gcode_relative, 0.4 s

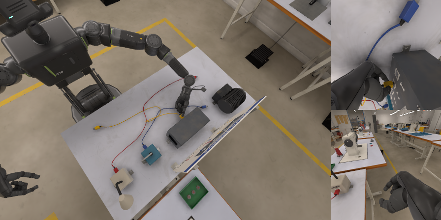R 538 -362 193, 33 52 -79, 85 -53 1, 12, tips 15 28 125, 15 66 126, 7 44 74, -10 40 66, -22 39 60. L 686 378 49, 61 -79 -2, 6 2 100, 1, tips 14 -35 123, 16 -58 125, 7 -45 64, -10 -43 57, -22 -41 52. Base. Camera 806 37 928, -23 30 -93, 64 76 9

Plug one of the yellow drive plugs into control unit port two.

T1 G91 G1 X-0.4 Y0.1 Z0.2 A0.0 B0.0 C0.0 S12.2
T2 G91 G1 X2.6 Y0.4 Z1.1 A-0.2 B0.4 C-0.2 S0.5
T2 M100 (index) 0.0 1.1 -0.9
T2 M100 (middle) 0.0 0.0 -1.3
T2 M100 (ring) 0.1 0.1 -1.2
T2 M100 (little) -0.5 -1.1 -1.1
